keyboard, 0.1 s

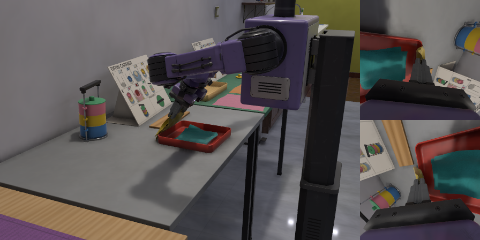R 19 457 1609, -44 87 21, 79 48 -38, 3. L -25 457 1517, -44 88 21, -79 -48 38, 3. Base. Camera 577, 0 30 95, 100 -1 0

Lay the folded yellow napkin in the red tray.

R> d4 f3 s2 x2 L> d4 f2 s2 x3
